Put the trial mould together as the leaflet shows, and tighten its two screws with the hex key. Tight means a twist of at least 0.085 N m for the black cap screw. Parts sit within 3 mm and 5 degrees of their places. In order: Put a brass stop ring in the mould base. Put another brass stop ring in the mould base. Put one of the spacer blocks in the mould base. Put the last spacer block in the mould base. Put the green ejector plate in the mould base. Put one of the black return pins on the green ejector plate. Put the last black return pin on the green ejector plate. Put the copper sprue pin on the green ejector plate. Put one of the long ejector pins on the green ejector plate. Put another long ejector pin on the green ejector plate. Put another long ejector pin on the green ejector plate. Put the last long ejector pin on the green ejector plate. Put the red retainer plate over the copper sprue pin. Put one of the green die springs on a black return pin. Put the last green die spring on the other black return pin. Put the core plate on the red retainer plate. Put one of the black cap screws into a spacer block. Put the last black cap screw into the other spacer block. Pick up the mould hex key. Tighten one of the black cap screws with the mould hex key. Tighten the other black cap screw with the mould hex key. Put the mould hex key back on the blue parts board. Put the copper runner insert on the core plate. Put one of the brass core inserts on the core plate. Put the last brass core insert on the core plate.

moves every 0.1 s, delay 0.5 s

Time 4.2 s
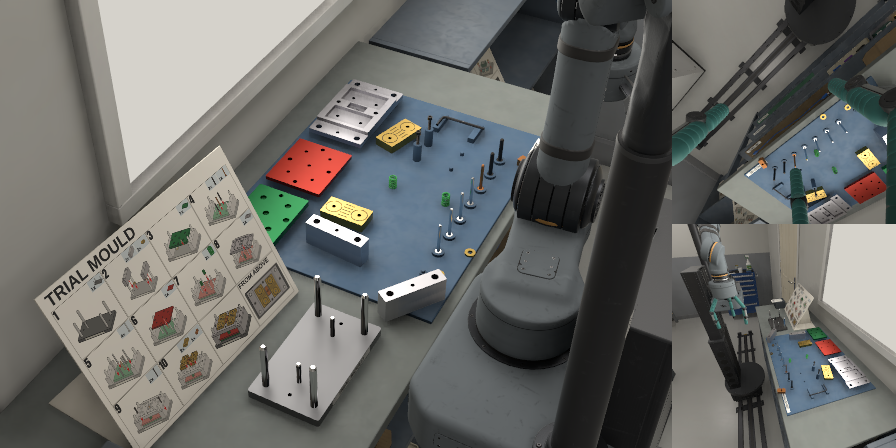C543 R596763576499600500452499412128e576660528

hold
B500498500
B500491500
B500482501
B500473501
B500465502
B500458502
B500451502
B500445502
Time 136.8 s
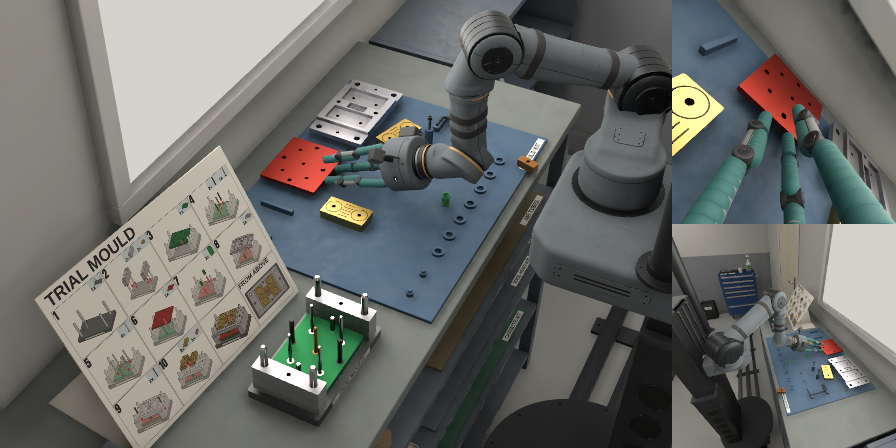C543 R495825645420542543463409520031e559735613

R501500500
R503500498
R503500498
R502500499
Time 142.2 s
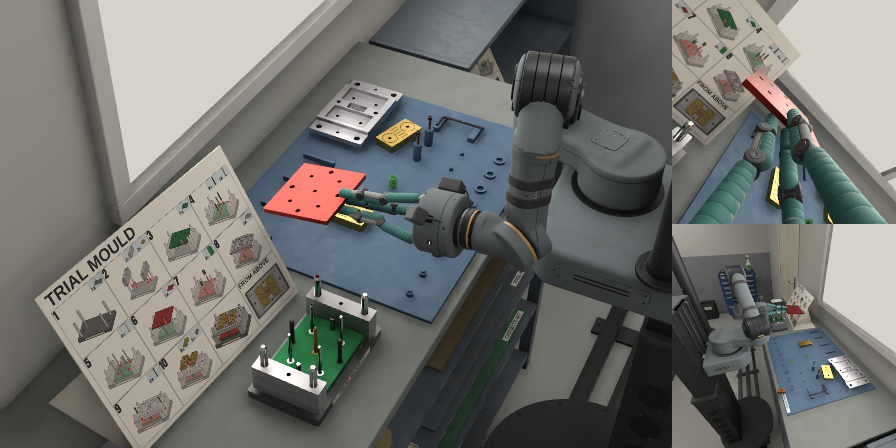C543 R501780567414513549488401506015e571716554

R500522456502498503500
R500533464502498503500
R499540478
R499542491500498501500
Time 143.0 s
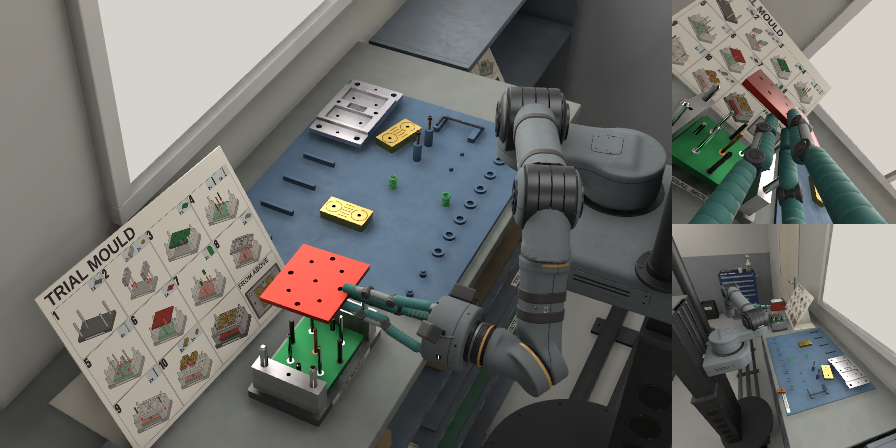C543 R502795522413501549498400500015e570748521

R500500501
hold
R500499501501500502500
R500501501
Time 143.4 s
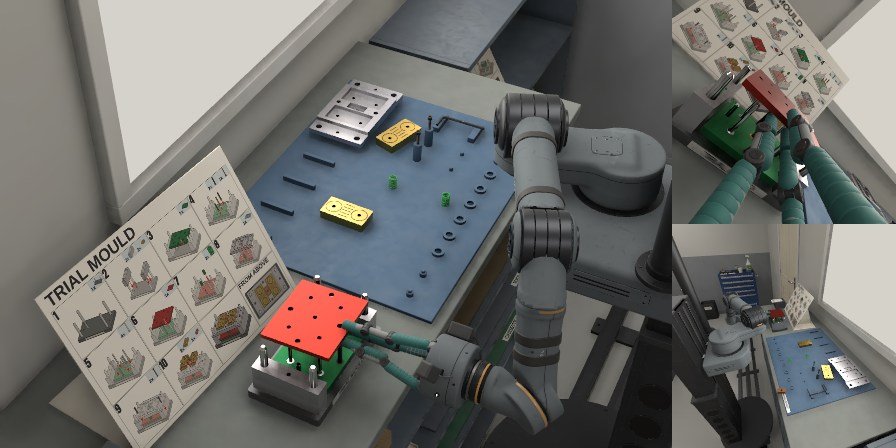C543 R501807521412501547499400500015e569756518

R500503501502501503500
R500504501503501503500
R500505501503501503500
R500505501
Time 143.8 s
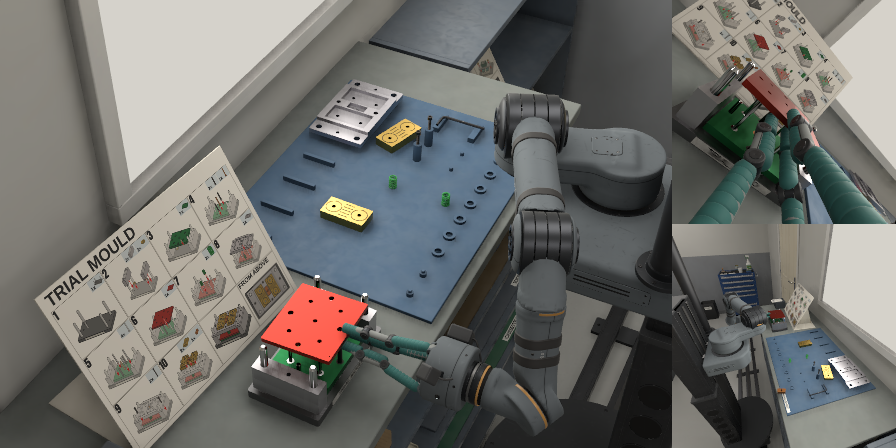C543 R501808521412502547498400501015e570757518

R500504501
R500504500
R500505500
R500505500
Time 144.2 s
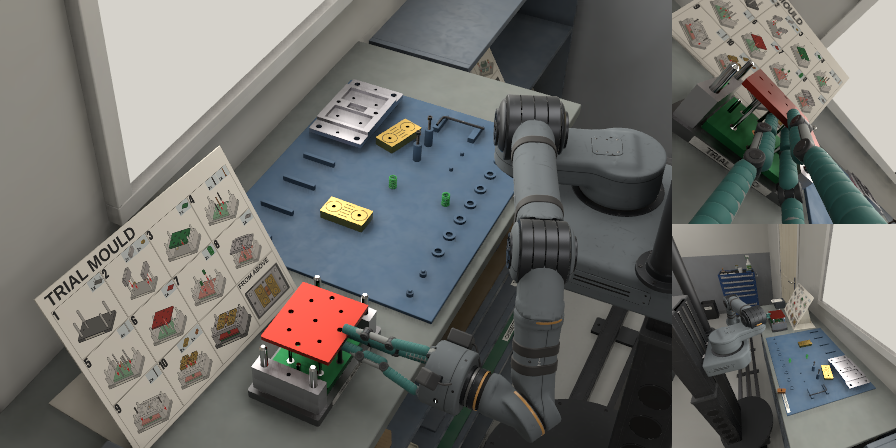C543 R501809522412498548501400498015e569760517

R500505500
R500505500
R500505500
R500504500
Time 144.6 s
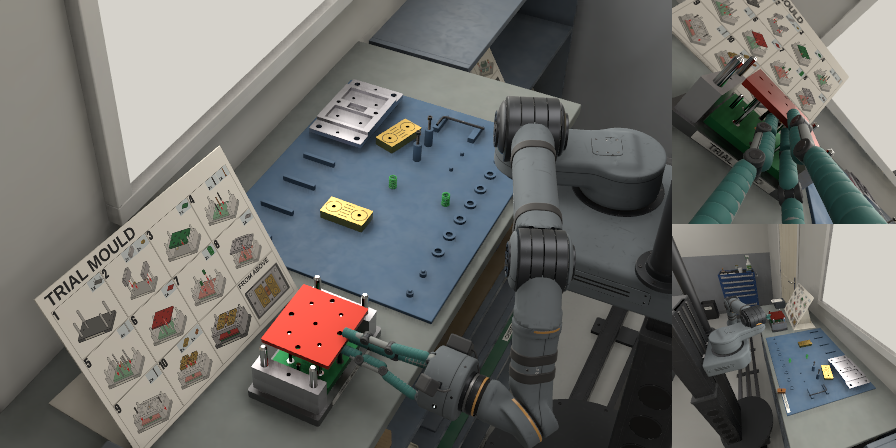C543 R501812522413497549502400497015e569763516

R501504500
R501505501
R500505501
R500505500
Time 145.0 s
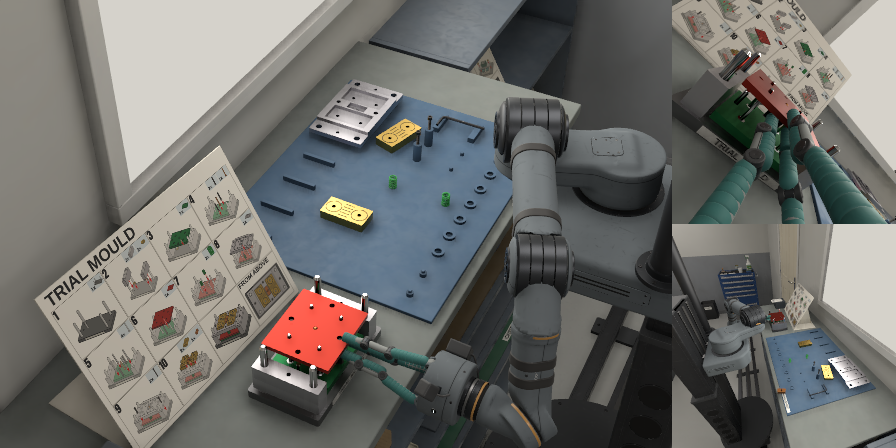C543 R501814522413497549502400497015e569766516

R500505500e501508501
R500505500
R500504501
R500504501
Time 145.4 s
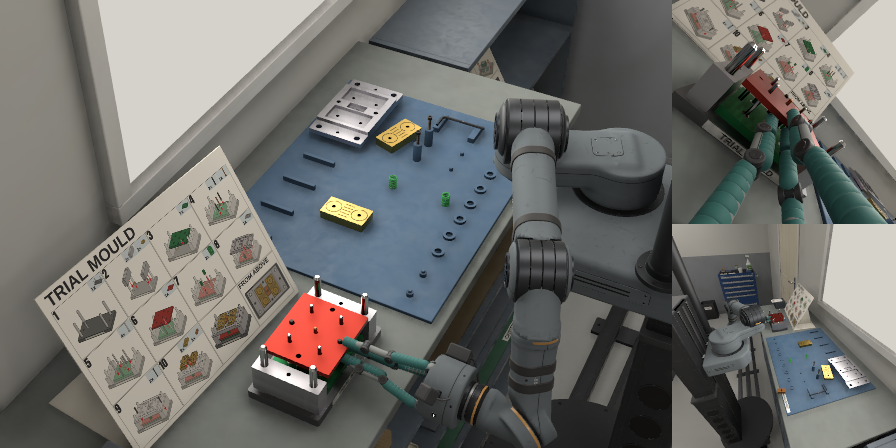C543 R501817522413497549502400497015e569768515

hold
hold
hold
R500500500500500500510
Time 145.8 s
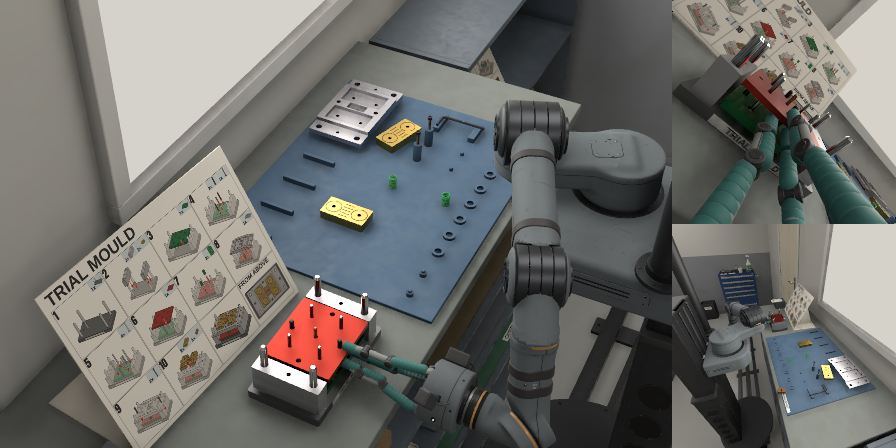C543 R501819522413497549502400497015e569771515

R500500500500500501508
hold
hold
R500500500500500499500
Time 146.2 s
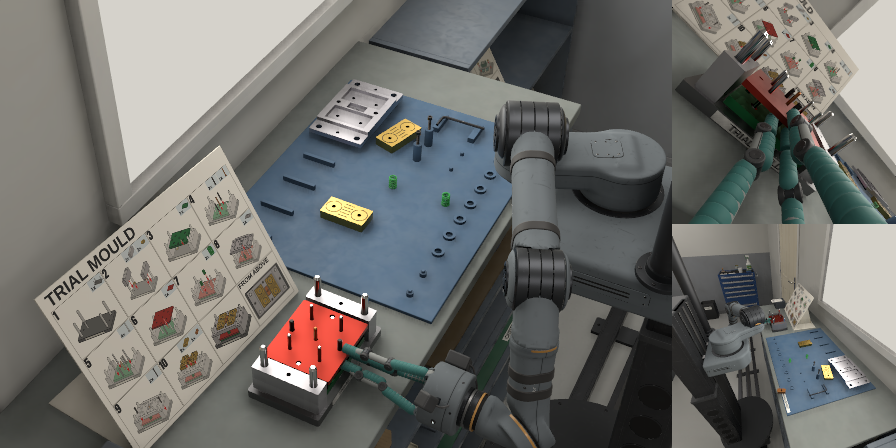C543 R501821522413497549502400497015e569772515

R502499500497500495500
R503499499494500492500
R504500499493500490500
R504501498494500490500
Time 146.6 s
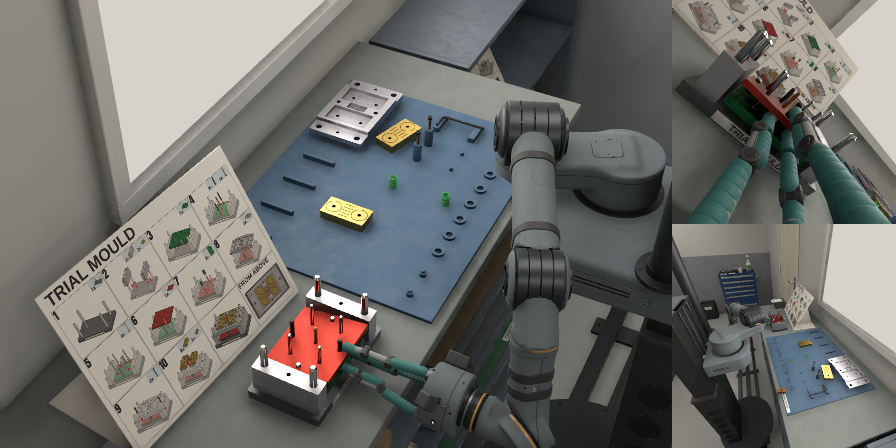C543 R501821522413496549503400497023e569772515

R502504499496500494500
R501507500
R500509500500500499500
R501507499500500499500
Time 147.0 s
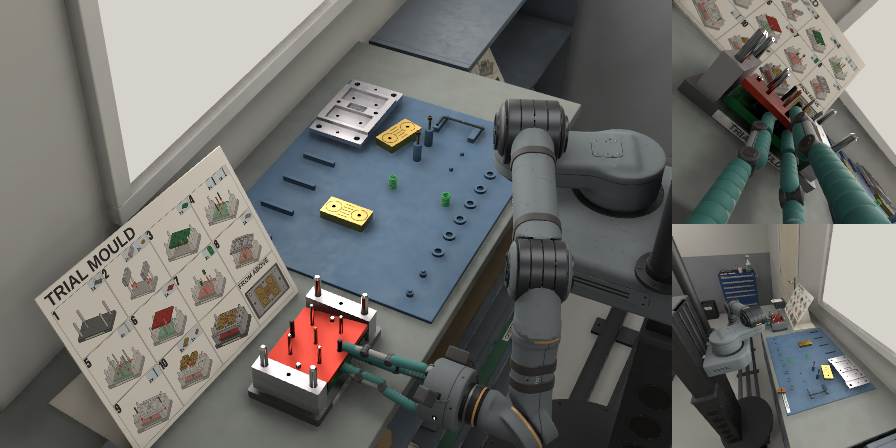C543 R502821522413507548494400503023e569763517

R504503498
R507501496
R508500495
R507500496
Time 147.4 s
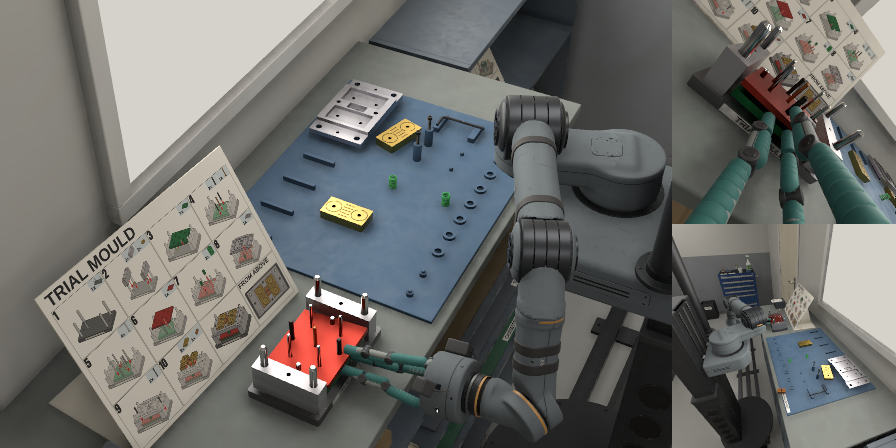C543 R503823522414516548486401508023e570761518

R504500498
hold
hold
hold
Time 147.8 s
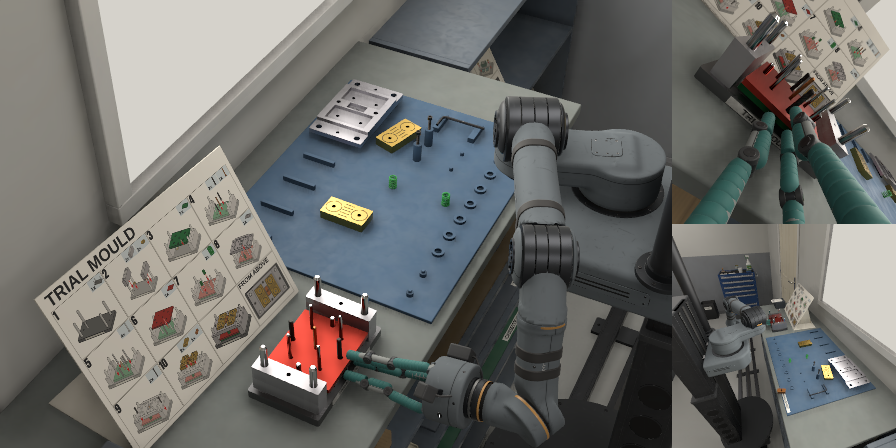C543 R504825521414517548485401508023e571762517

R500492501
R500482501499499499510e501484510
R499470502497495496500
R496461504495490493500
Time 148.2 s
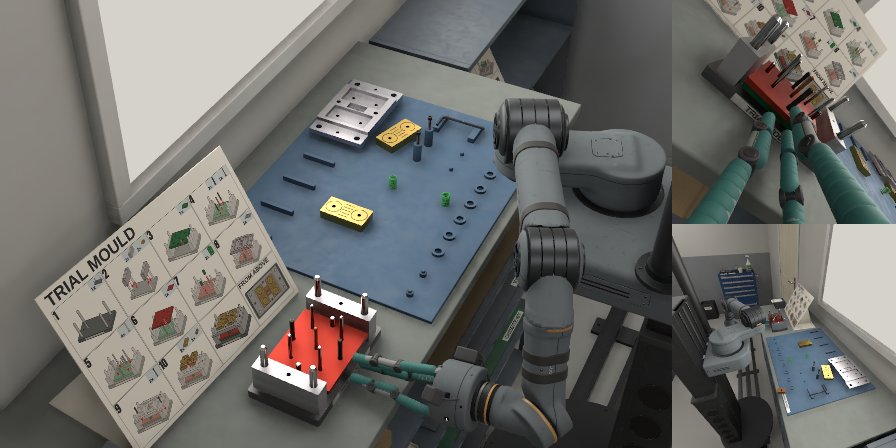C543 R506825519414516548485401508023e572762516

R492456510490483490500
R487457517485480486500
R482466529482483482500
R477476537480489480500
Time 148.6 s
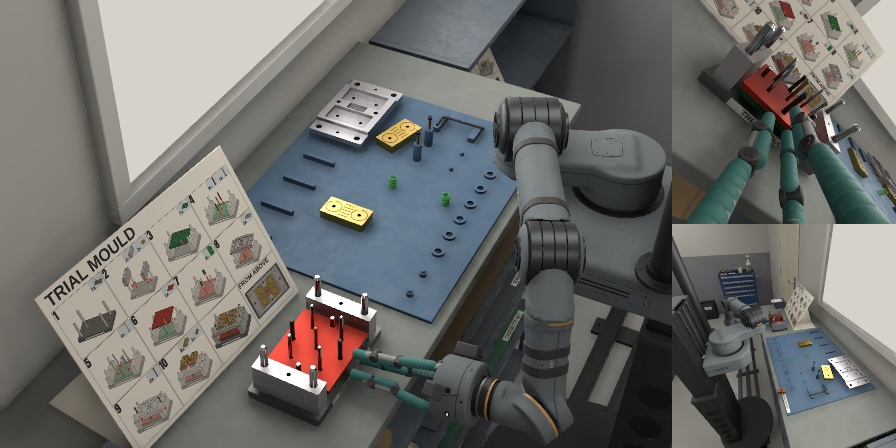C543 R506821519413517547485402508023e572759518

R475487542479494480500
R475496546480497480500
R477500549483499481500
R480501550486499482500
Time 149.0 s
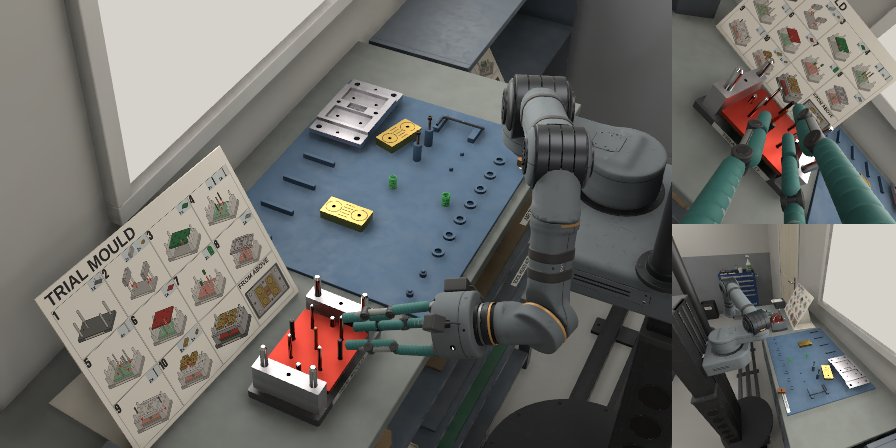C543 R502803524409536522467407517033e574727541

R485502549489498484500
R490503547492497485500
R495502540495497488500
R498502528498497492500
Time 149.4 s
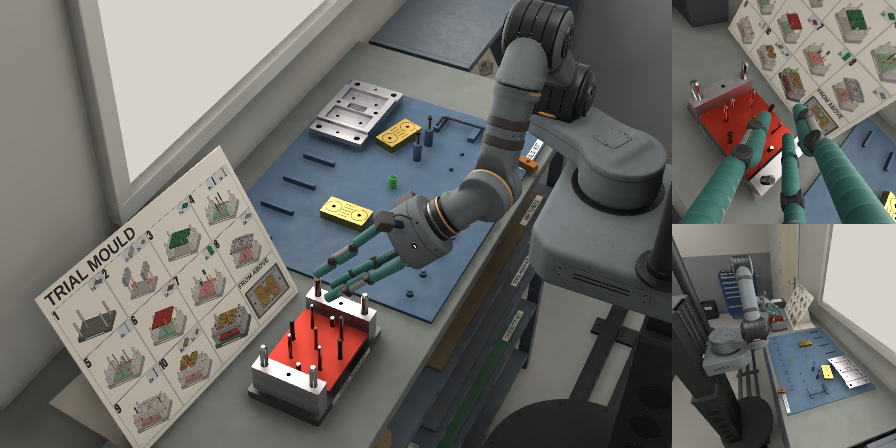C543 R493796542423564495439430538033e568702577

R501502521500497493500
R503502519501497494500
R504503519501497494500
R506503523502496493500
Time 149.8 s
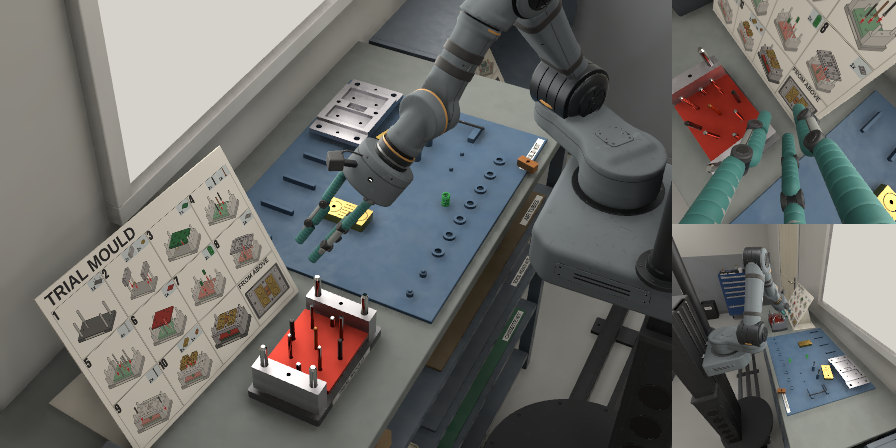C543 R487797563442579481424455546033e565696599

R512503527504494490500
R516504531507493488500
R520504535510491487500
R529504540514488484500
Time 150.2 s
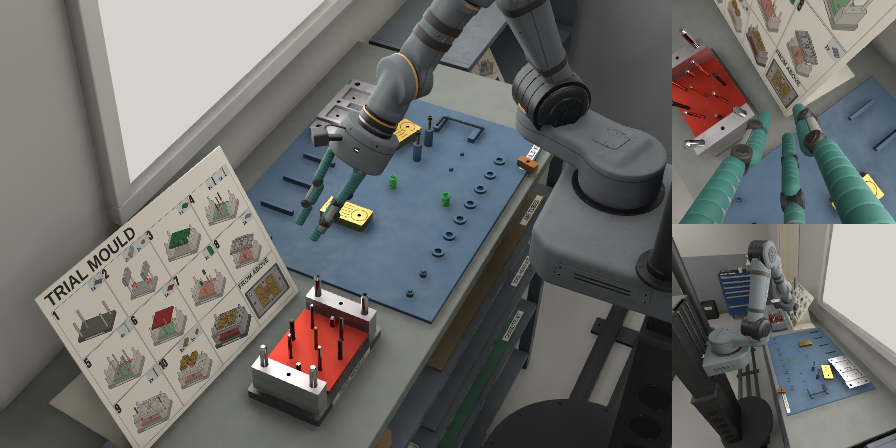C543 R487797574452584476417465542033e561691604

R537504544517487482500
R540503542518489483500
R542502538515494487500
R545501533509502493500
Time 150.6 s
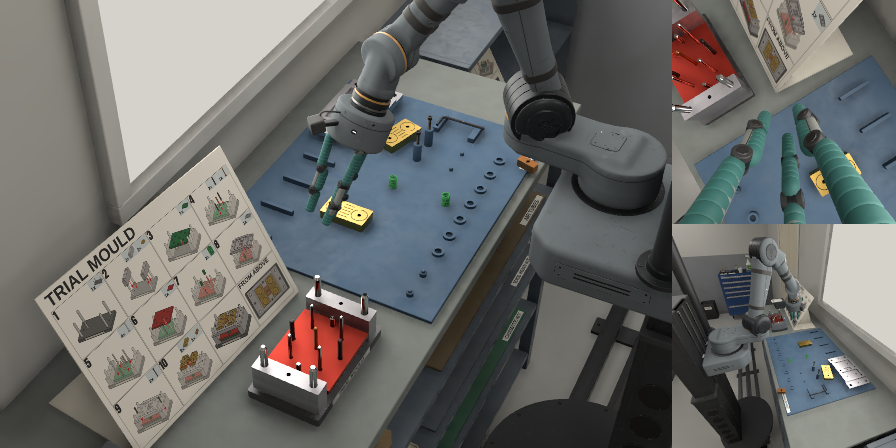C543 R492798585467591476409475533033e560689604

R547502530504508497500
R548505529501509498500
R542508524500509499500
R531510517501507499500e519501510
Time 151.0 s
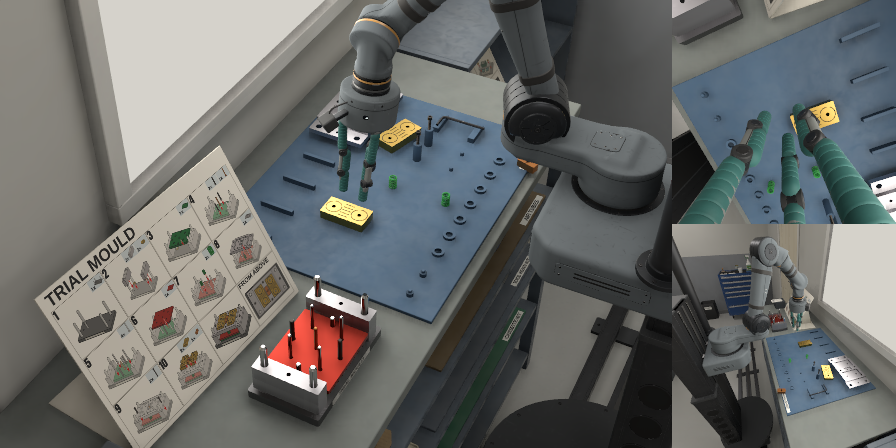C543 R508799603493599493401494511033e560689604

R522511512501505499500e513503519
R518512511500505499500e511503526
R520514511500505499500e508503526
R519524510500506500500e498505525
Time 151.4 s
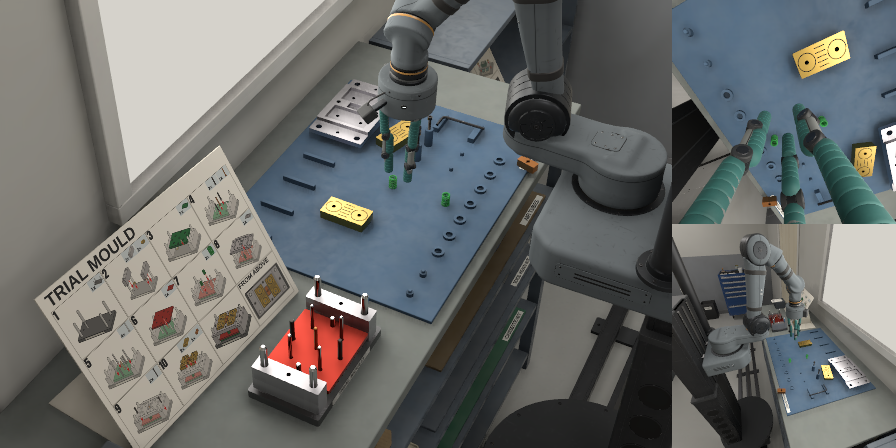C543 R529800617499600500402499518033e572687607

R518533508500507500500e487510522
R513530505499506500500e486512514
R507521503499505501500e490510508
R503511501
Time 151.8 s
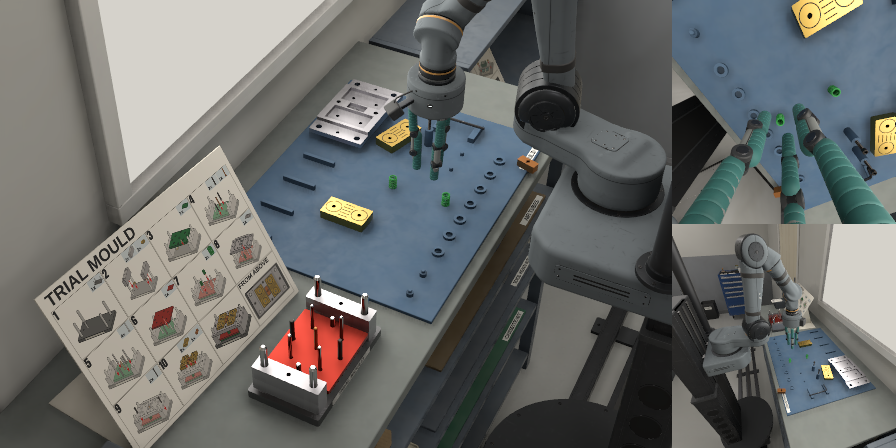C543 R540805623500600501404500528033e579687614

hold
hold
hold
R500507499499500500500
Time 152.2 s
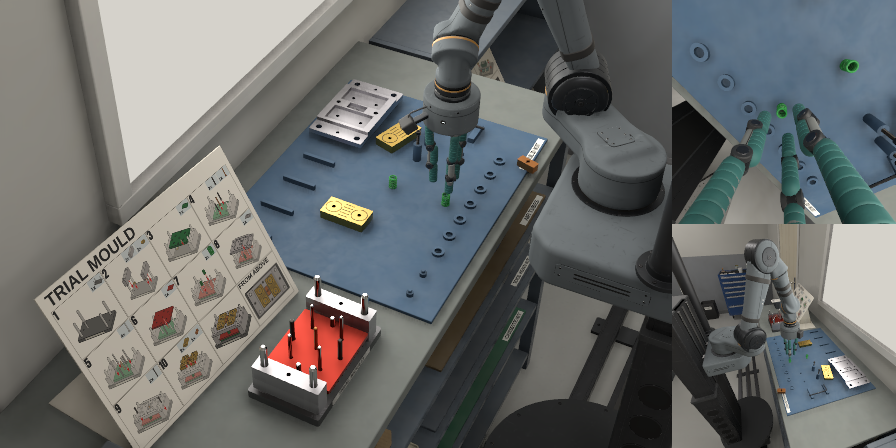C543 R548817627501600502407501536033e575691623

R500513498498499500500e491509504
R499516498e491511503
R500514499e493511502
R500508499e497506501
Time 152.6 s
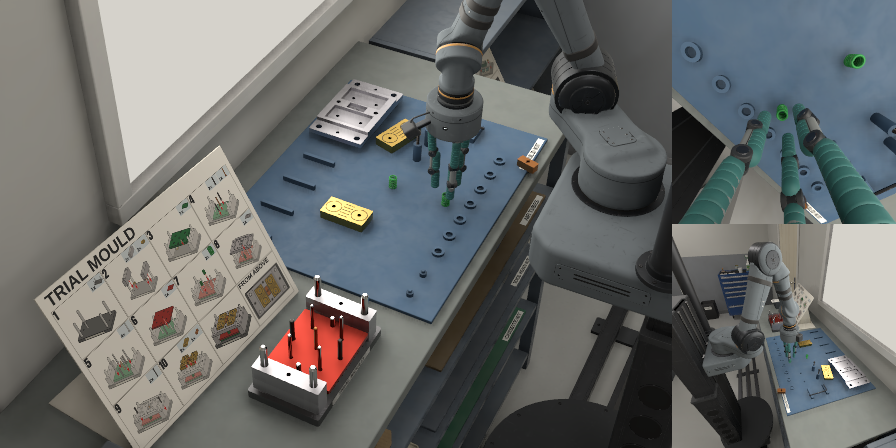C543 R549820627500600501408500539033e574693624

hold
hold
R500500500500500500467
hold
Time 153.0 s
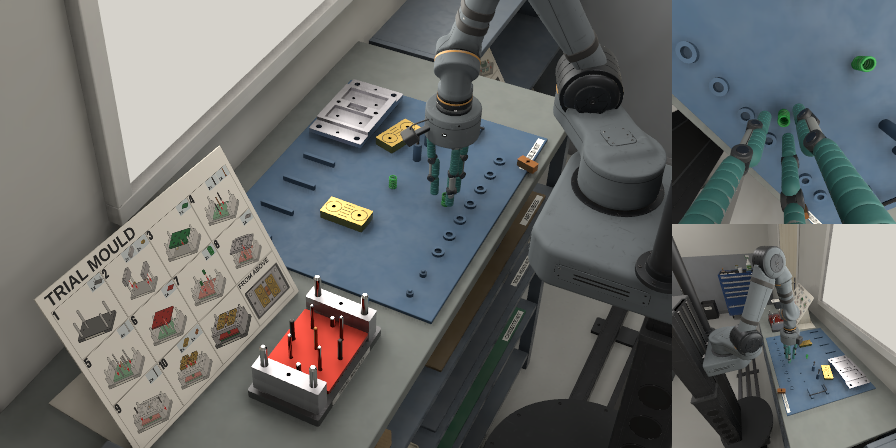C543 R549826626501600500407501538033e570697625

hold
hold
hold
hold
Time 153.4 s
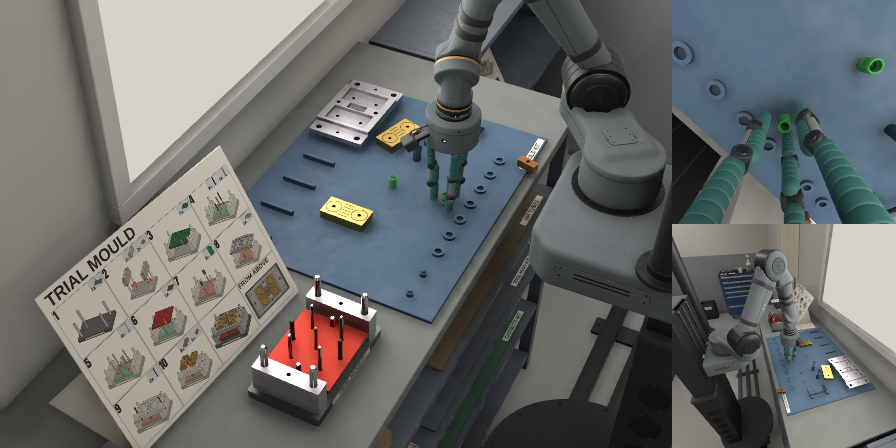C543 R549827626501600500407501538033e570698625

hold
hold
hold
hold
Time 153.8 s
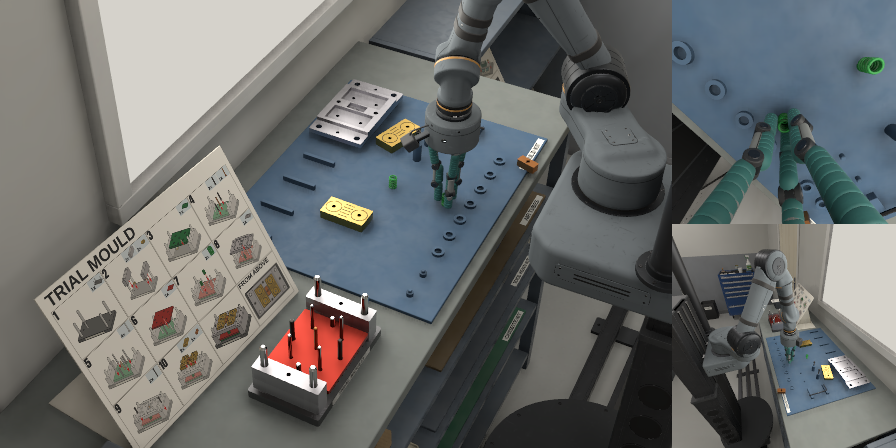C543 R549827626501600500407501538015e570698625

R498492498
R495484494e518493496
R488478483500497500500e520495491
R480476472500495500500
R472480463500494500500
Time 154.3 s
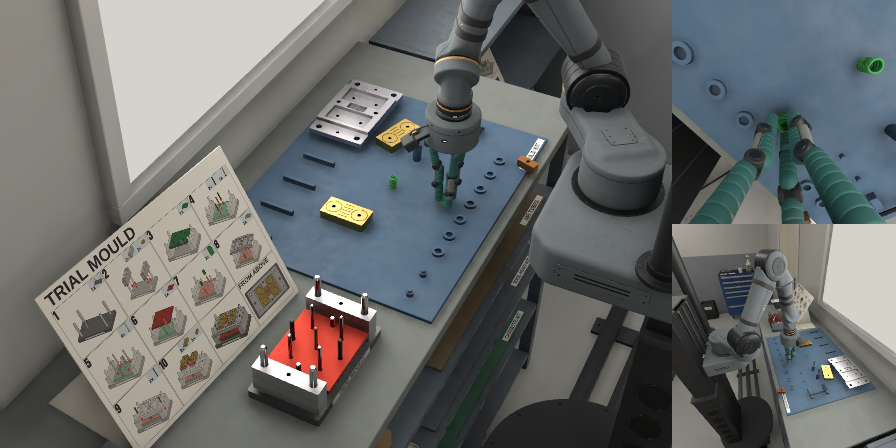C543 R549827626501600500407501538014e570698625

R467485458499493500500
R467487457499493500500
R468488457499493500500
R468488457500493500500
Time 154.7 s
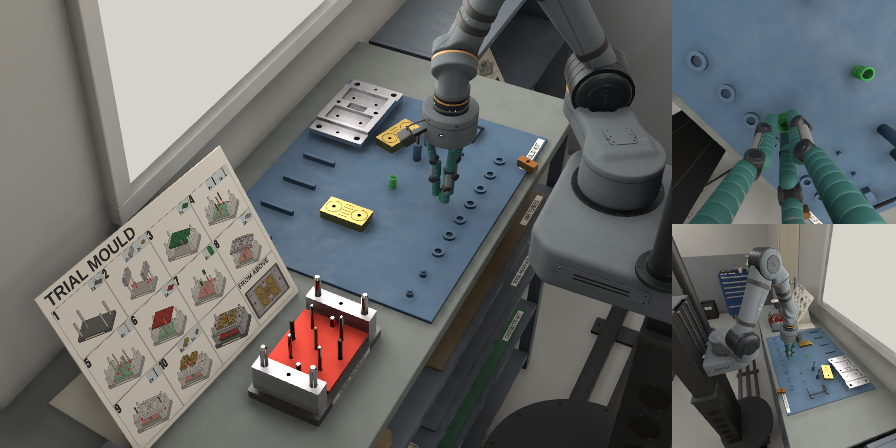C543 R546821623500600500407500536014e575696623

R467489457500493500500
R467489457500493501500
R467489457499493501500
R467488457499493501500
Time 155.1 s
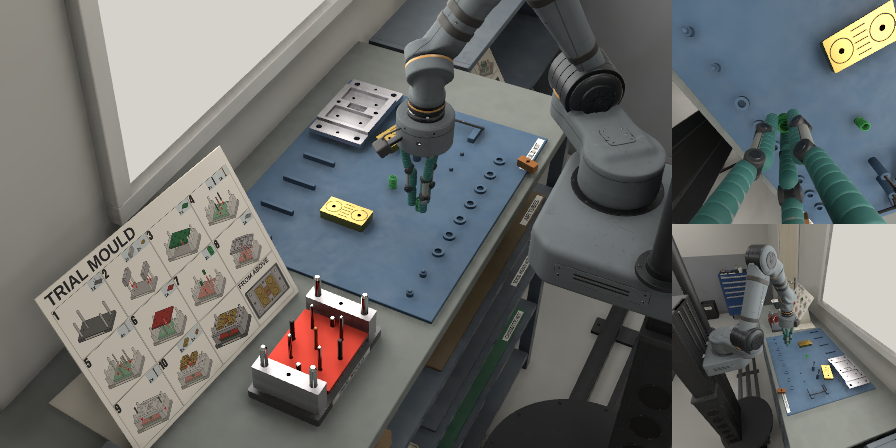C543 R531812603501600500403501525014e568695612

R467489457500493500500
R467489457500493501500
R467489457500493501500
R468488457500493501500
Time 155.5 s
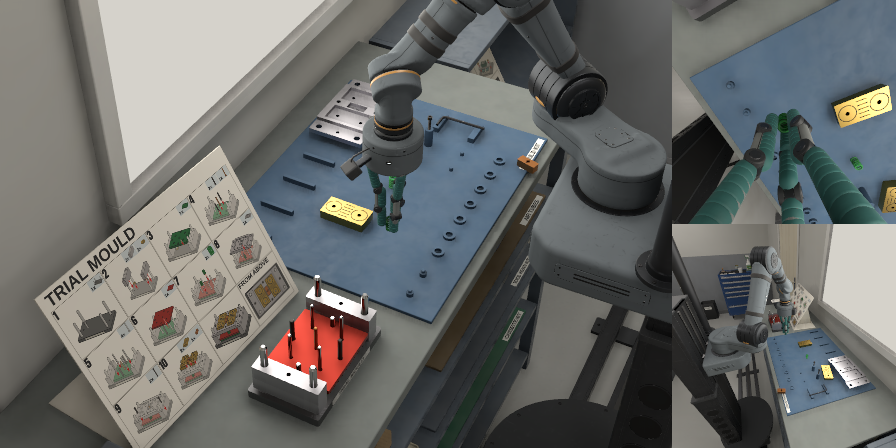C543 R518808586501600500401501516014e560696604

R467489457500493501500
R467492457500493501500
R467496457500494501500
R470507461499494501500
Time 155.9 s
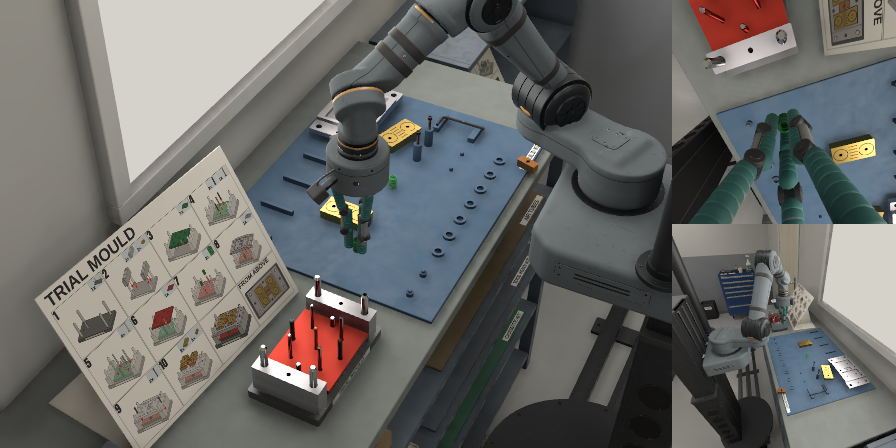C543 R503803567501600500400501505014e549700592

R475517468499494501500
R484520481
R493517493
R498510499
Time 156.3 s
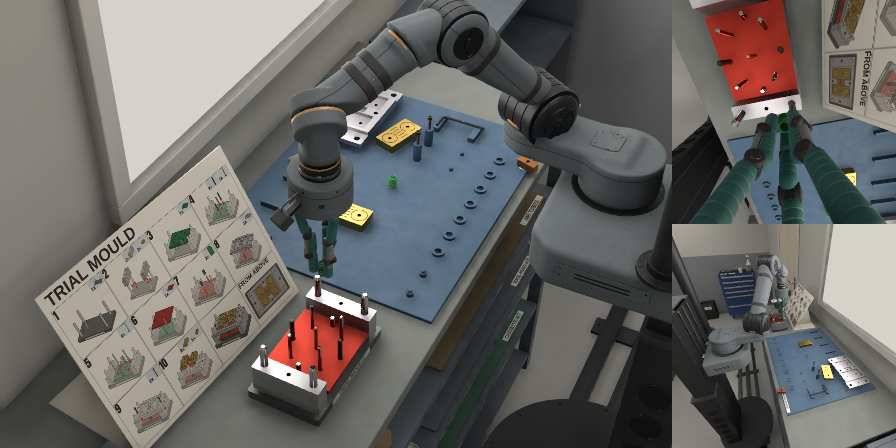C543 R489798548502600500400502494014e537707577

hold
hold
hold
R500501501
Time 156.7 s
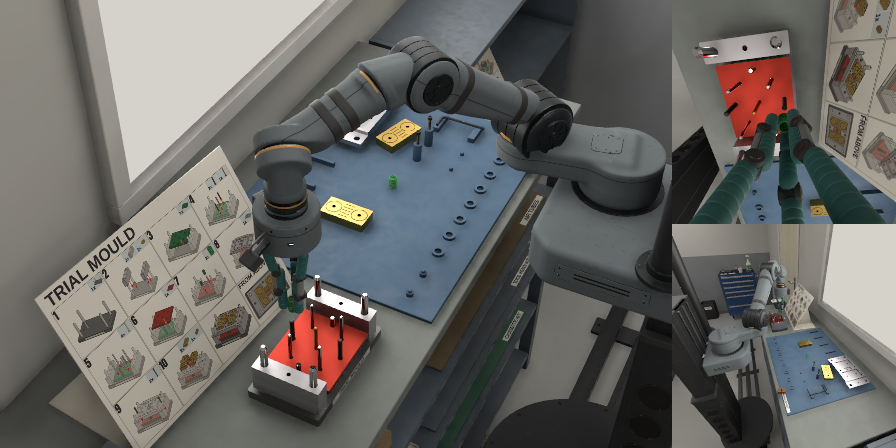C543 R478804534502600500401502487014e526717564

R501504501
R501506500
R500506499
R500505499
